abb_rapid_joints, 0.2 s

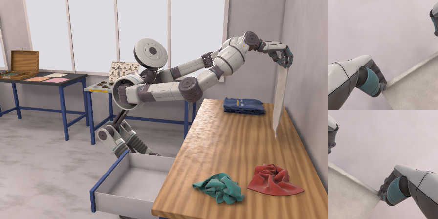R joints 133 12 -55 61 40 -67 33, 1037 15 1339, 52 9 -85, 84 14 53, 0, tips 20 51 153, 31 60 154, 6 64 155. L joints 147 38 -83 75 51 -66 50, 1000 262 1336, 52 9 -85, -84 -14 -53, 0, tips 19 -53 151, 26 -65 153, 4 -68 154. Torso joints 318. Base. Camera 1023 -1729 1587, -38 87 -31, 92 40 0
T_ROB_R: MoveAbsJ [132.8,12.4,-55.2,61.1,40.0,-67.2,32.9], vmax, fine, tool0;
T_ROB_R: g_MoveTo 0.0;
T_ROB_R: Set_thumb [20.4,50.7,152.6];
T_ROB_R: Set_index [30.9,59.7,154.0];
T_ROB_R: Set_middle [5.6,64.5,154.6];
T_ROB_L: MoveAbsJ [146.5,38.5,-83.2,75.4,51.2,-66.3,49.7], vmax, fine, tool0;
T_ROB_L: g_MoveTo 0.0;
T_ROB_L: Set_thumb [19.2,-53.3,150.9];
T_ROB_L: Set_index [26.2,-64.8,153.1];
T_ROB_L: Set_middle [4.1,-68.0,154.3];
Set_torso [318.0];
Set_base [0.0,0.0,0.0];

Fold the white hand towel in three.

T_ROB_R: MoveAbsJ [132.7,12.6,-55.2,61.3,40.0,-67.3,32.9], vmax, fine, tool0;
T_ROB_R: Set_thumb [26.1,83.5,137.2];
T_ROB_R: Set_index [27.9,39.4,143.8];
T_ROB_R: Set_middle [6.7,53.1,148.5];
T_ROB_L: MoveAbsJ [146.5,38.5,-83.2,75.4,51.1,-66.4,49.8], vmax, fine, tool0;
T_ROB_L: Set_thumb [25.4,-80.8,137.7];
T_ROB_L: Set_index [28.9,-46.6,144.8];
T_ROB_L: Set_middle [6.1,-57.1,148.8];
